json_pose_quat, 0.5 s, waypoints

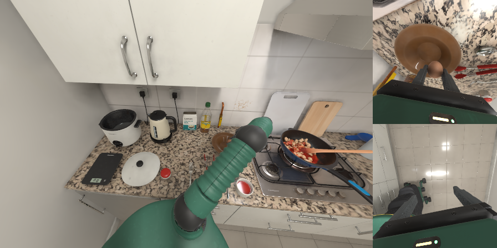R 344 -464 328, 0 0 -100, 0 -100 0, 110. L 387 604 104, -39 29 -88, -62 -78 2, 42. Base. Head 85 42. Camera 41 85 767, 6 74 -67, 100 -9 0
{"right": {"position": [0.344, -0.464, 0.328], "rotation": [0.000, 1.000, 0.000, -0.001], "gripper": 0.110}, "left": {"position": [0.387, 0.604, 0.104], "rotation": [0.074, -0.914, 0.320, 0.238], "gripper": 0.042}, "base": [0.000, 0.000, 0.000], "head": [1.482, 0.735]}

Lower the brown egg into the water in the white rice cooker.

{"right": {"position": [0.344, -0.465, 0.328]}, "left": {"position": [0.278, 0.559, 0.152], "rotation": [0.165, -0.963, 0.155, 0.142], "gripper": 0.037}, "head": [1.481, 0.735]}
